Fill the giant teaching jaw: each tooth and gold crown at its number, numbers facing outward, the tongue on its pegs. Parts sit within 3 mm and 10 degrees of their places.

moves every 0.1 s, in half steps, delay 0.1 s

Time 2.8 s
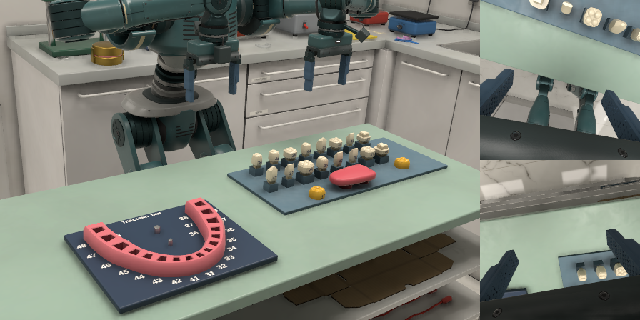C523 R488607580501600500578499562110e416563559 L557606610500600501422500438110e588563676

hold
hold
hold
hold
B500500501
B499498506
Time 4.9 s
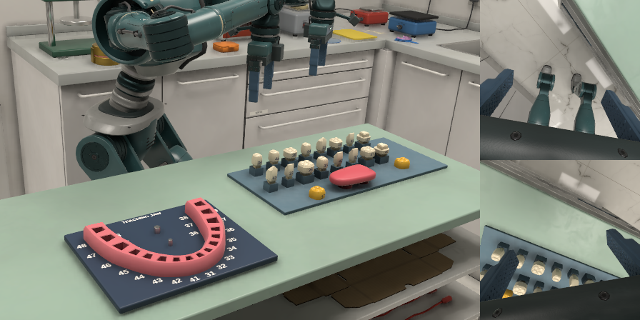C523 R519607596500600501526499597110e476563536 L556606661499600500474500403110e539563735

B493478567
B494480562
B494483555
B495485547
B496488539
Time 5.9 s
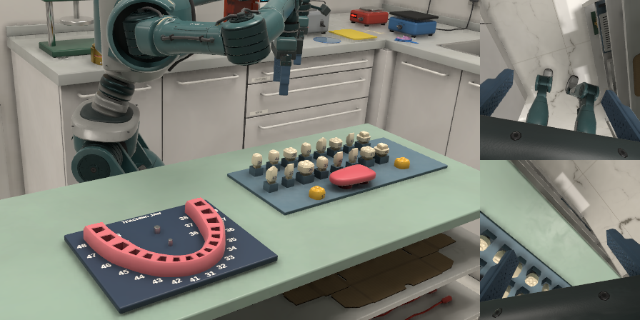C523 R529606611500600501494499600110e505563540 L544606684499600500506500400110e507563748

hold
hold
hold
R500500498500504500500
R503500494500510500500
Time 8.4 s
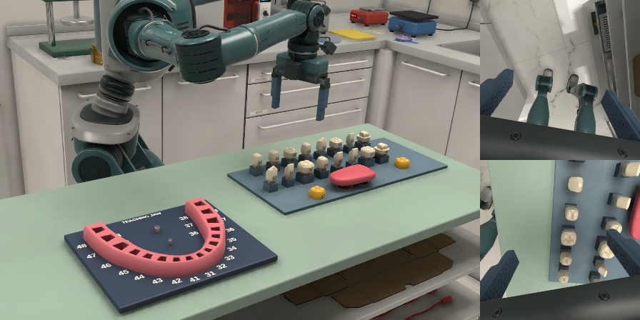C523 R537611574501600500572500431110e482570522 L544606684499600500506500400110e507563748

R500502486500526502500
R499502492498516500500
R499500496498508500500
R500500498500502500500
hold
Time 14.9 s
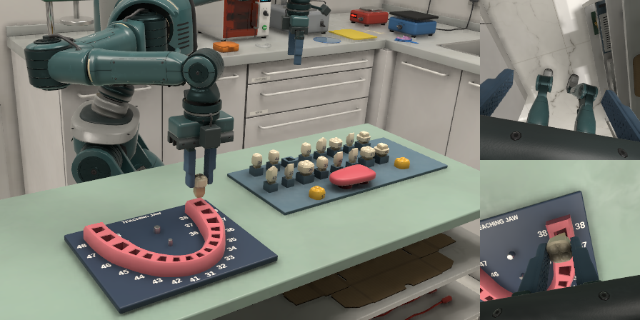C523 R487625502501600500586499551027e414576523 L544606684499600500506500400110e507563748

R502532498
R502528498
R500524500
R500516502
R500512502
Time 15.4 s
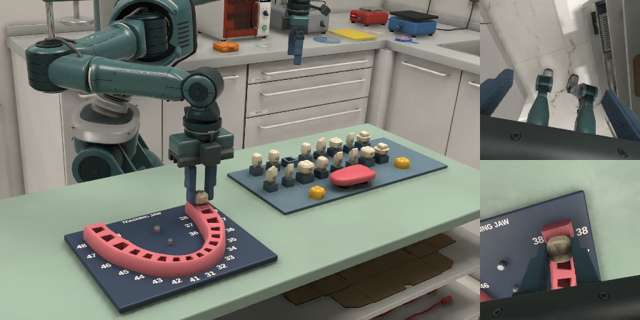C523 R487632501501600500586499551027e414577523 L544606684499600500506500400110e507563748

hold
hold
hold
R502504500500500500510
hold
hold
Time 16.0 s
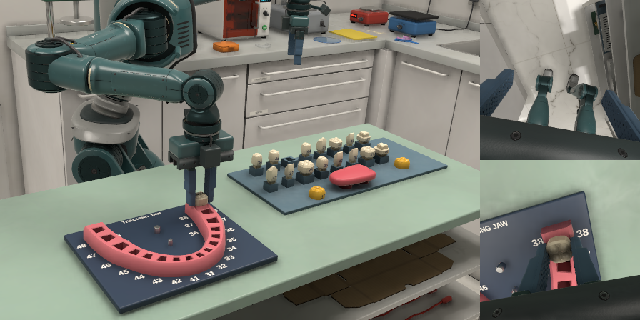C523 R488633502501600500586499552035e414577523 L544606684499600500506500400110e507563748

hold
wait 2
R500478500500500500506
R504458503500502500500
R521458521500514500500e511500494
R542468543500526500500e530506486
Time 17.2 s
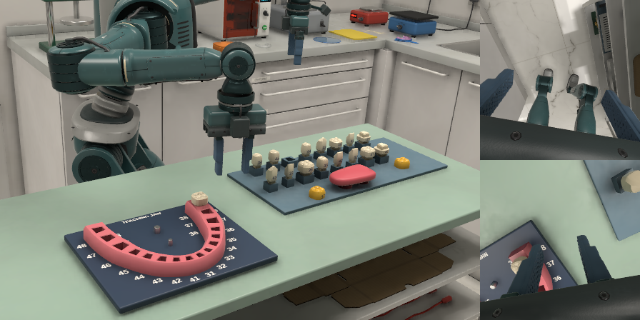C523 R506623520501600500597499522043e432575517 L544606684499600500506500400110e507563748

R572502574500530500500
R572502574502532500500
R572500572502532498500
R572500572500532498500
R572500574500532498500
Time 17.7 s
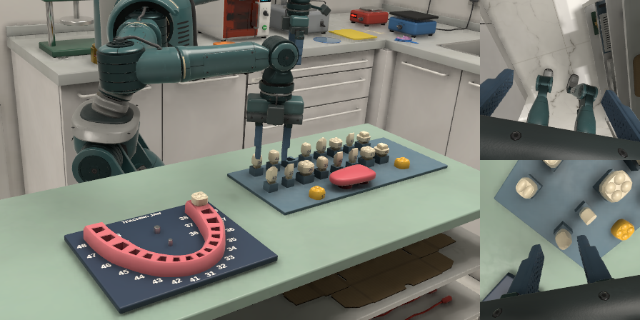C523 R525623541501600500600499493043e457573515 L544606684499600500506500400110e507563748

R574500574500532498500
R574500572500530498500
R572500572500530500500
R572500574500532500500e591492538 Le500502500
R572500574500532498500
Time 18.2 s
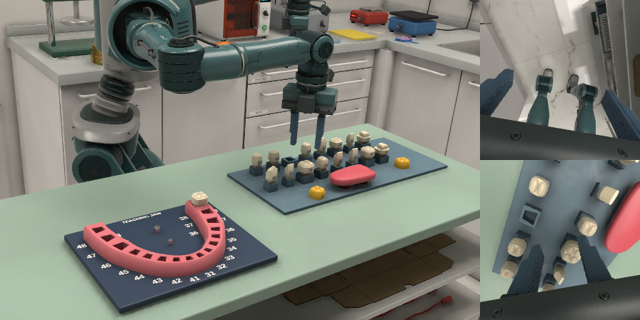C523 R545623561501600500593500463043e483573523 L544606684499600500506500400110e507563748

R572500572500532498500
R572502574500530500500
R572502574500530498500
R572504574500532498500
R572504574500532498500
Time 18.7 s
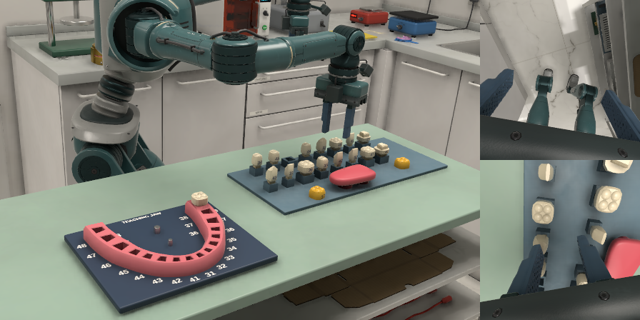C523 R565623582501600500578500437043e506572539 L544606684499600500506500400110e507563748

R572504574500530500500
R568506569502530500500
R552504555500526498500
R535502534500520498500
R518500515500510498500
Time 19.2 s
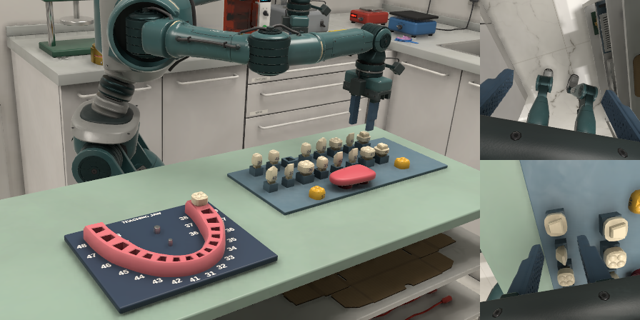C523 R582625600500600500558500418043e519573559 L544606684499600500506500400110e507563748

hold
hold
hold
hold
R500522500
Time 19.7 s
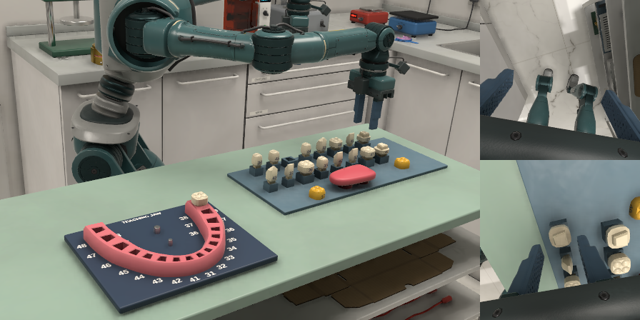C523 R583625601501600501555500417043e519573560 L544606684499600500506500400110e507563748

R500542500
R500544500
R500532500
R498518500
hold
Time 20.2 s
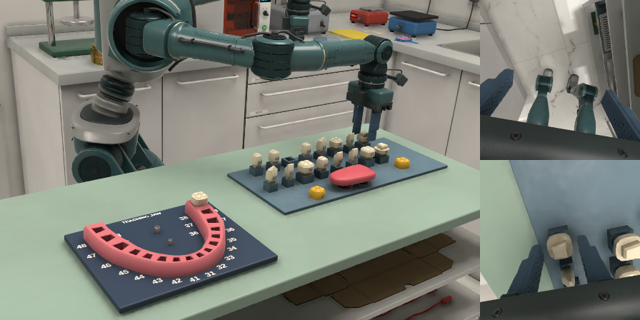C523 R583633601501600501556500417043e519577560 L544606684499600500506500400110e507563748

R500500500
hold
R500500500500500500460
R500500500500500500460
R500500500500500500460
R500500500500500500467
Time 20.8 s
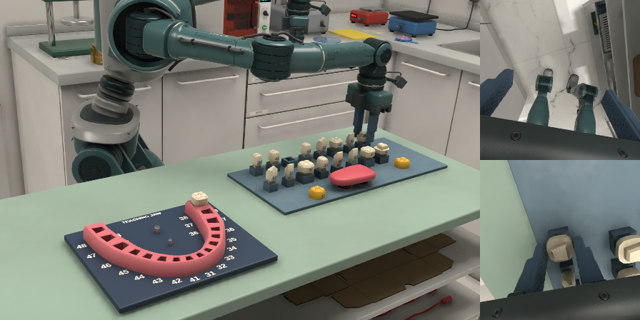C523 R583634601501600501556500417029e519577560 L544606684499600500506500400110e507563748

hold
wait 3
R500482500
R500462500
R502442500
R496432497500498500500
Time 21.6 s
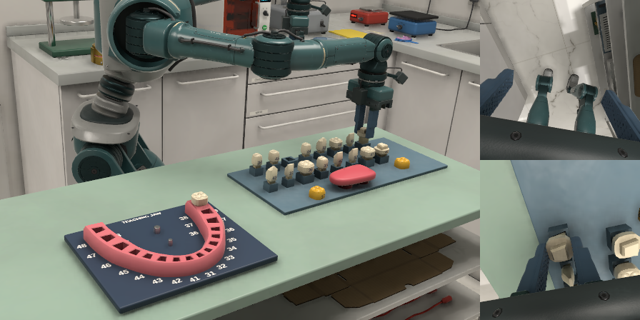C523 R583628601501600501556500417029e519573560 L544606684499600500506500400110e507563748

R479444479500488500500e484468471
R461464454500476500500
R444480433502472500500
R435488423502472500500
R431494421500472500500
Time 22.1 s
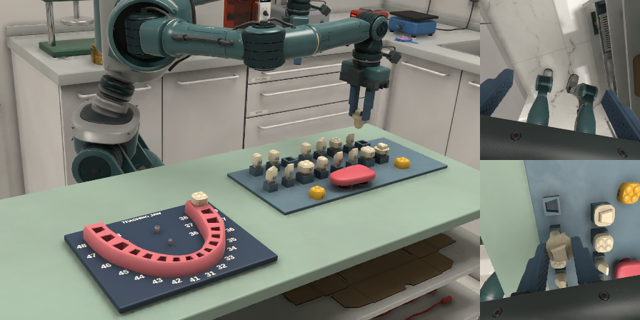C523 R573617589502600501569500428029e509569543 L544606684499600500506500400110e507563748

R431498423500472502500
R431500421500472502500
R431500421500470502500
R431500421500470502500
R431500421500472500500
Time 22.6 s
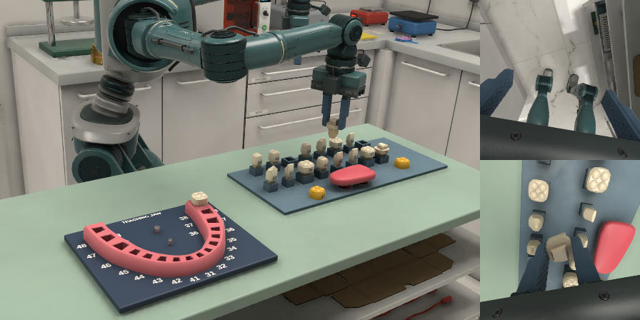C523 R555617567501600501587499450029e488571525 L544606684499600500506500400110e507563748

R431500421500472500500
R431500421500472502500
R429500420500472502500
R429500420498472500500
R431498423498472500500
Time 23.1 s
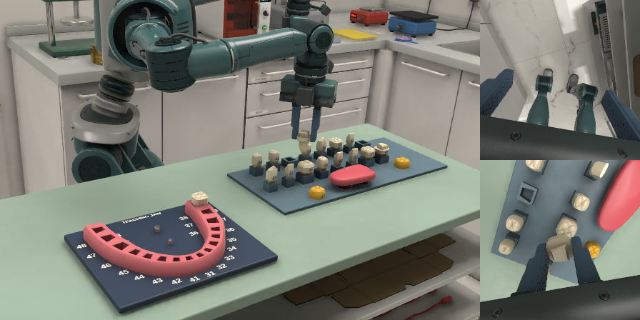C523 R535617545502600501597499475029e462573516 L544606684499600500506500400110e507563748

R431498423500472502500
R431500423500470502500
R431500421500470502500e419512502
R431500421500472500500e426516505 Le500504502
R431502421500472500500e430514509
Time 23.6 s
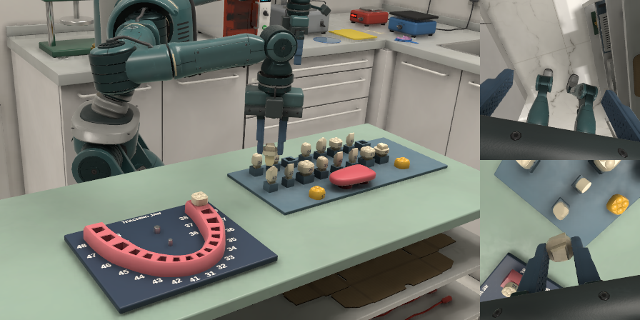C523 R516617523501600501600498503029e439576516 L544606684499600500506500400110e507564748

R431506423500470502500e433510512
R431508423498470502500
R431510423498472500500
R433512425500472500500
R448512442500476500500
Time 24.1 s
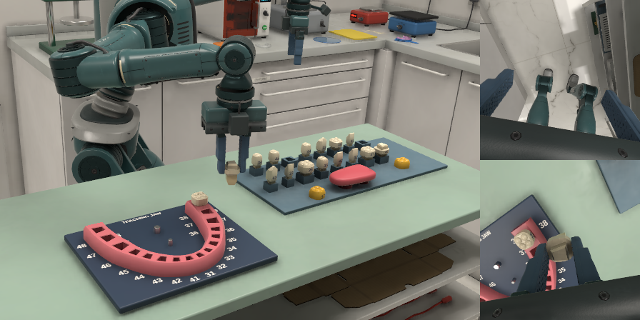C523 R497619501502600501596498529029e423577519 L544606684499600500506500400110e507564748

R468508461498482502500
R485504481498490502500
R497502495500496500500
hold
hold
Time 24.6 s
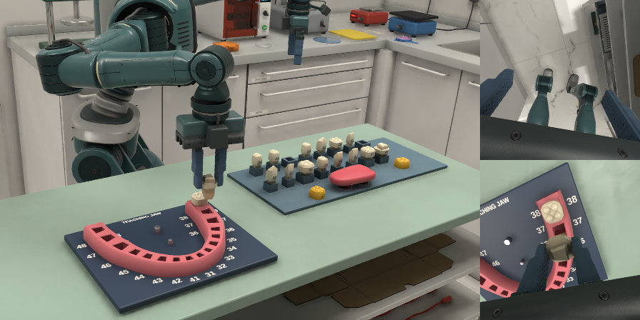C523 R491621494502600500591498540029e421577520 L544606684499600500506500400110e507564748

hold
hold
R500520500e498510502
R498540500
R498542500498500500500
R500536500
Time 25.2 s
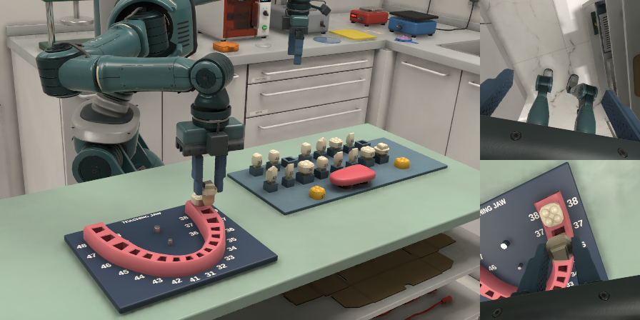C523 R491626494501600500591499540029e420578521 L544606684499600500506500400110e507563748

R500528500
R500522500
R500518500
R500512500
R500506500
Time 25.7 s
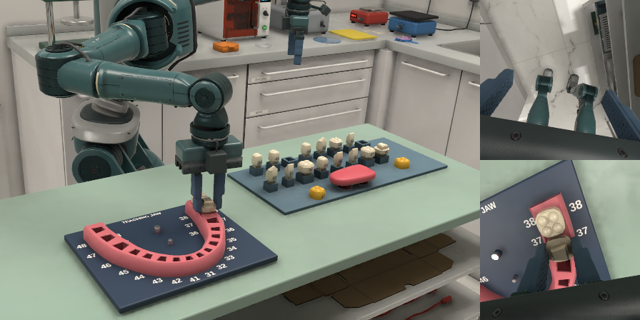C523 R491633494501600500591499540029e420578521 L544606684499600500506500400110e507563748

hold
hold
R500502500500500500510
hold
hold
hold
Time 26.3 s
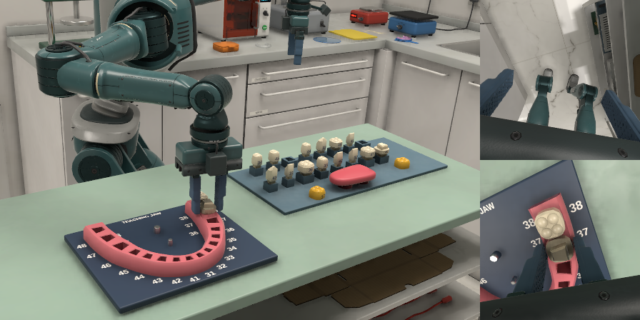C523 R491633494502600499591499540039e420578521 L544606684499600500506500400110e507563748

hold
hold
R500478500500500500505
R504460503500502500500e504504499
R516464517500516500500
R531476533500530500500
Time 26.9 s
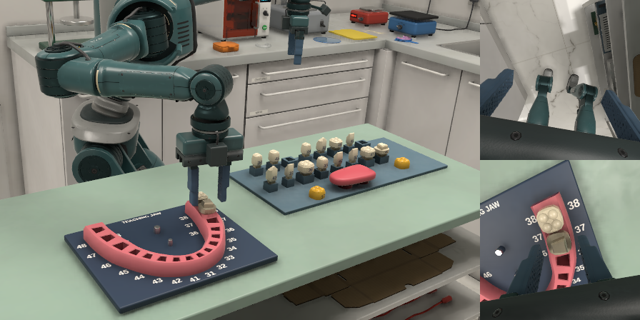C523 R493627496502600499593499536044e420579521 L544606684499600500506500400110e507563748

R542482545500536500500
R547486550500538500500
R551492552500538500500
R552498555502538500500
R550502554502538498500e540500490
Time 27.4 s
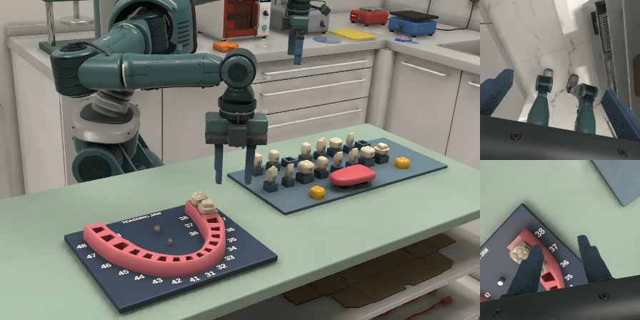C523 R505624509501600500600499501044e430577517 L544606684499600500506500400110e507563748

R551502552500538498500e544502491
R551500552500538500500
R550500554500538500500
R550500554500538500500
R551502552500538500500
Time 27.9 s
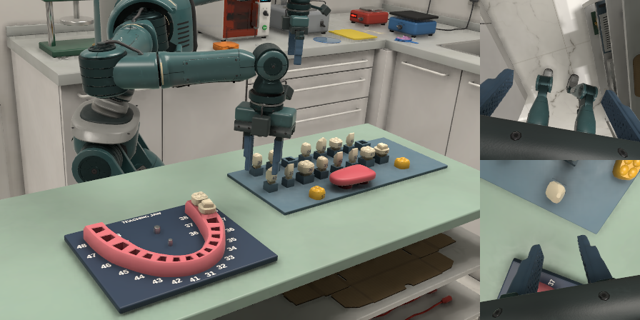C523 R519624525501600500594499465044e444575515 L544606684499600500506500400110e507564748

R551502552500538498500
R550504554500538498500
R550504554502538498500
R549504552502538500500
R549502552500538500500
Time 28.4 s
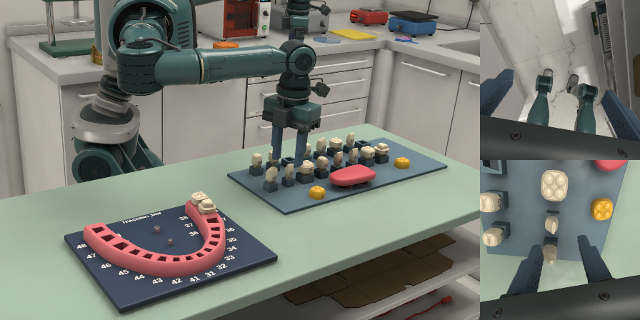C523 R533625539501600501575500434044e461574516 L544606684499600500506500400110e507564748

R549502552500536500500
R538504540500532498500
R524504526500524498500
R510500512500514500500
hold
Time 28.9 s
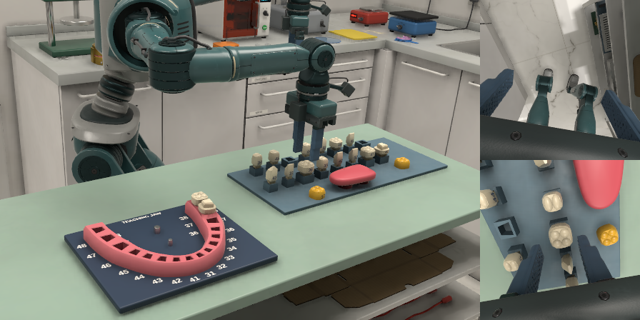C523 R541625549501600501555500417044e472573518 L544606684499600500506500400110e507564748

hold
hold
hold
R502522498
R503542496500498500500
R502542498
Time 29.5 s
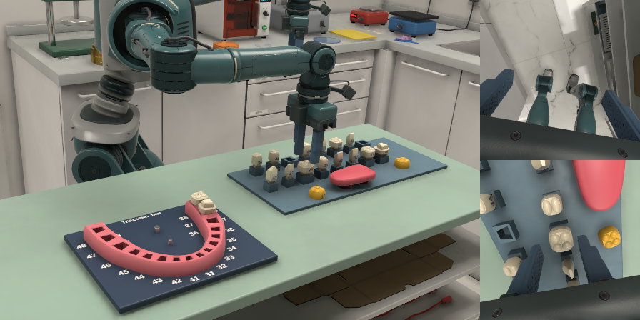C523 R542630548501600501556500417044e472574518 L544606684499600500506500400110e507564748

R500530500
R500516500
hold
hold
hold
R500500500500500500460
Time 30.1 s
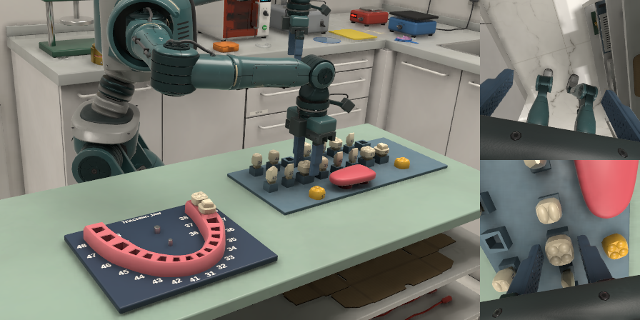C523 R542634548501600501556500417044e472574518 L544606684499600500506500400110e507564748

R500500500500500500460
R500500500500500500460
hold
hold
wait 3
R500482500
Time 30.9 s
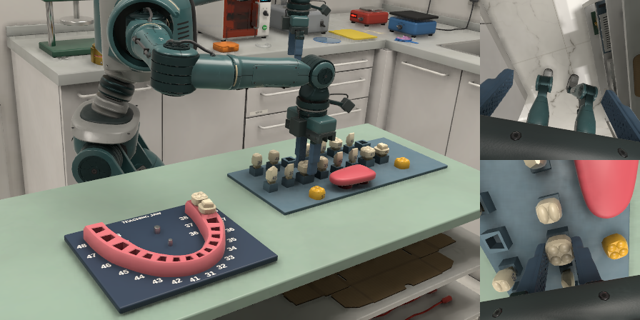C523 R542634548501600501556500417030e472574518 L544606684499600500506500400110e507564748

R500460500
R500442500
R498434498500498500500
R485446479500484500500
R468466459500470500500
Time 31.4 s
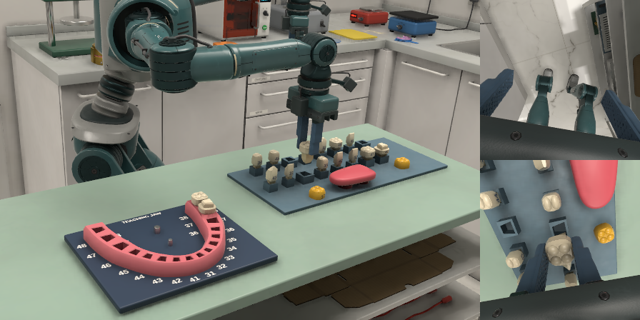C523 R541620546501600500560500420030e470573518 L544606684499600500506500400110e507564748

R454480444502464500500
R449486436500462500500
R448492431500462500500
R446498431500462500500
R446500431500462502500e440514497
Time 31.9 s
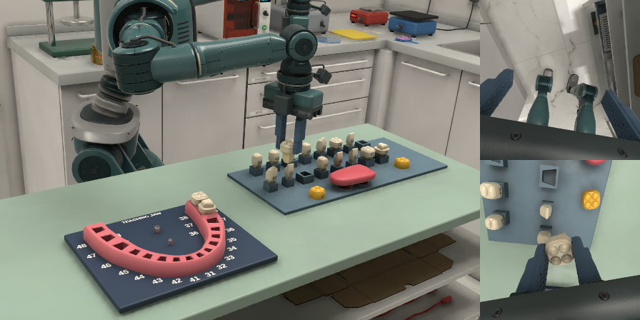C523 R527617529502600501584499446030e452574515 L544606684499600500506500400110e507564748

R446500431500462502500e445516500 Le502504498
R448500431500462500500e445512502
R448500431500462500500e451510505
R444504431498462502500
R446504431498462500500
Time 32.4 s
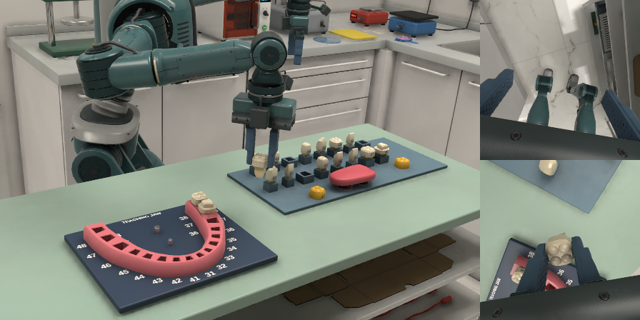C523 R512617509501600501598499480030e438577516 L544606684499600500506500400110e507564748

R446506431500462500500
R446506431500462500500
R447508433498462500500
R449508436498462500500e477510507
R459508449500468502500e483508505
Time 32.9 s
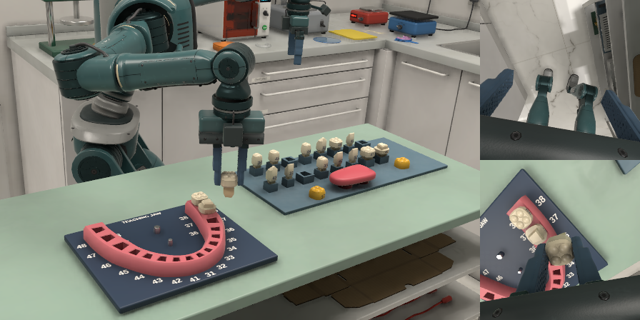C523 R498619490502600500599498516030e428579518 L544606684499600500506500400110e507564748

R475506468500476500500
R488504484498486500500
hold
R500500500
hold
R500502500
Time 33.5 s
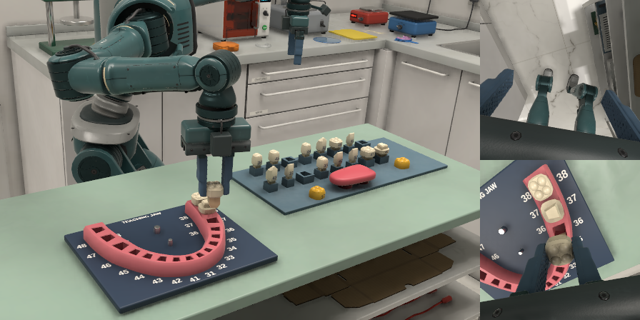C523 R494620486502600500596498527030e426579518 L544606684499600500506500400110e507564748

R500522500500500502500
R500542500
R502542500
R500536500
R500528500
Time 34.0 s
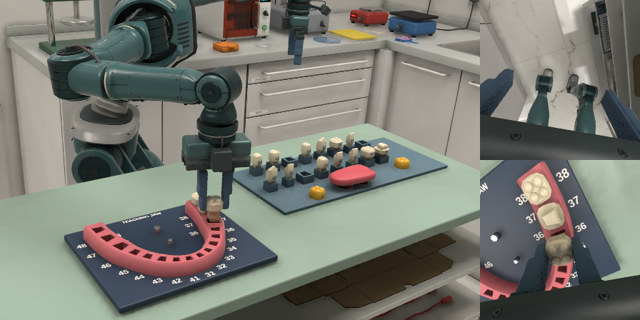C523 R494629486501600500596499527030e426579519 L544606684499600500506500400110e507564748

R500522500
R500518500
R500512500e498508502
R500506500
hold
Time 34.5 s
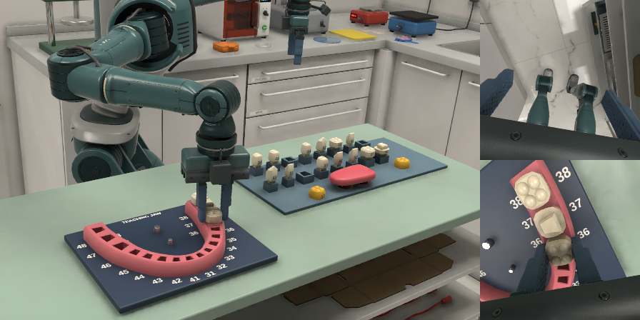C523 R494633486501600500596499527030e425580519 L544606684499600500506500400110e507564748

hold
R500504500500500500510
hold
hold
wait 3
R500476500
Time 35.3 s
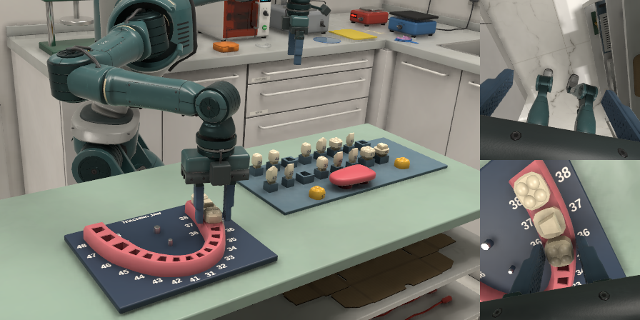C523 R494633486501600500596499527040e425580519 L544606684499600500506500400110e507564748

R504456503500502500500
R521458523500516500500
R540470545500530500500
R553482563500538500500
R562490572500538500500e540498490
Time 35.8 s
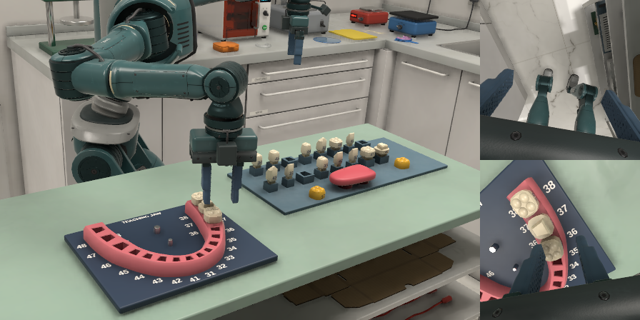C523 R500625493501600500599499512040e429578518 L544606684499600500506500400110e507564748

R565496575500538500500e544502491
R565500577500538500500
R565500577500538498500
R563500576500538498500
R563500576502538500500
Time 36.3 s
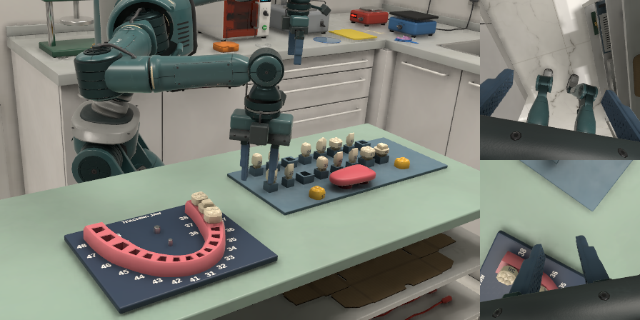C523 R518624514501600499597499476040e443576515 L544606684499600500506500400110e507564748

R565500575502538500500
R565502575500540498500
R565502577500540498500
R565502577500538498500
R565504575500538500500
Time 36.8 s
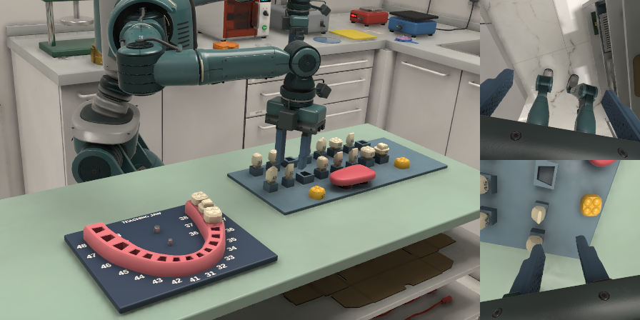C523 R535624535501600500582499442040e464573516 L544606684499600500506500400110e507564748

R563506574502538500500
R561504574502536498500
R548502558500532498500e555488523
R531504537500524500500
R516502517500512500500
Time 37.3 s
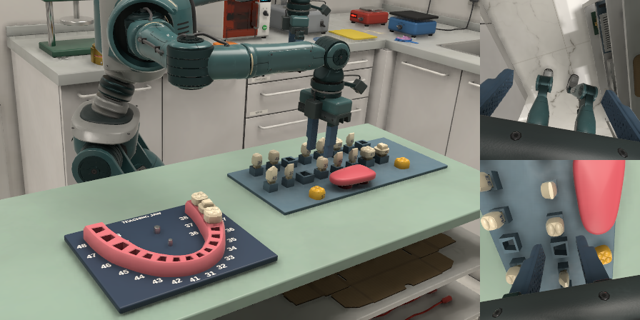C523 R550625554501600501559500419040e482571522 L544606684499600500506500400110e507564748

R503500505500504500500
hold
hold
R500522498
R500542498
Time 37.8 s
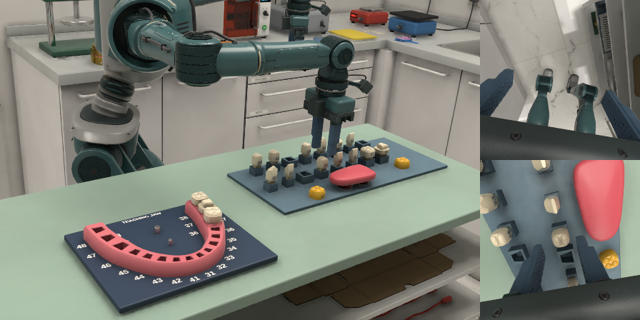C523 R552625555501600501556500417040e483571523 L544606684499600500506500400110e507564748

R498542498
R500530500500500498500
R500518500
hold
hold
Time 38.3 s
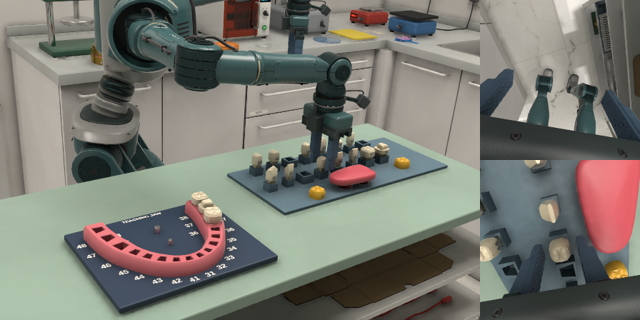C523 R552634555501600501556500417040e483573523 L544606684499600500506500400110e507564748

hold
R500500500500500500460
hold
hold
hold
hold
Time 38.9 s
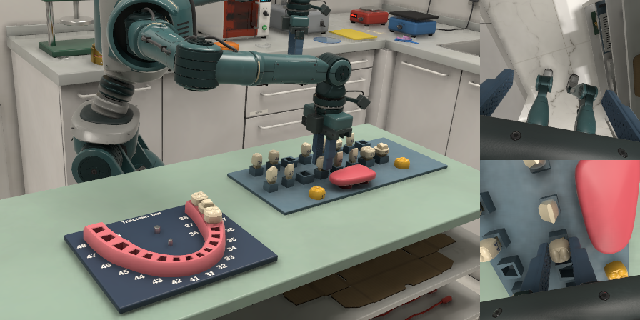C523 R552634555501600501556500417023e483573523 L544606684499600500506500400110e507564748

hold
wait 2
R500480500
R500458500
R500440502
R496432497500496500500
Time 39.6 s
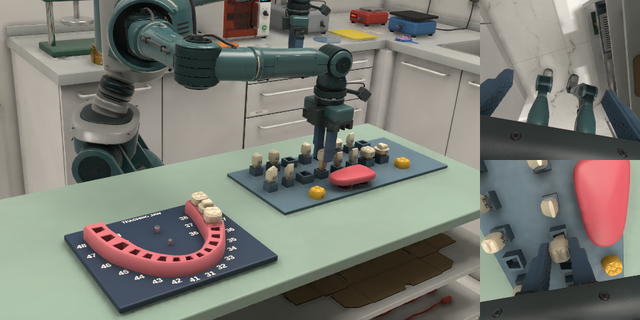C523 R551626555501600501556500417023e482571522 L544606684499600500506500400110e507564748

R482446475500486500500
R463468450500474502500
R448482429500468502500
R441490420500466500500
R438494416500466500500
